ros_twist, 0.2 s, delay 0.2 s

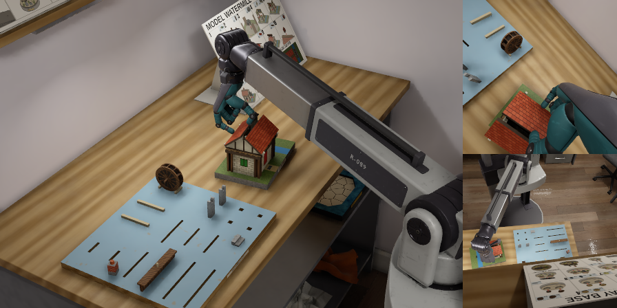R 555 -396 975, -59 14 -79, 78 -13 -61, 25, tips 15 16 110, 16 79 111, 7 32 70, -7 29 64, -17 31 57. Base. Camera 192 1135 1954, 21 -80 -56, -97 -24 -2

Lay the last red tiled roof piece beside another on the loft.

twist: {linear: {x: 0.001, y: 0.000, z: 0.002}, angular: {x: 0.00, y: 0.00, z: 0.00}}
gripper: {position: 0.028}
thumb: {thumb_x: -0.001, thumb_y: -0.004, thumb_z: 0.005}
index: {index_x: 0.000, index_y: 0.001, index_z: 0.006}
middle: {middle_x: 0.000, middle_y: 0.000, middle_z: 0.000}
ring: {ring_x: 0.000, ring_y: 0.000, ring_z: 0.000}
little: {little_x: 0.000, little_y: 0.000, little_z: 0.000}
cmd_vel: {linear: {x: 0.000, y: 0.000}, angular: {z: 0.00}}
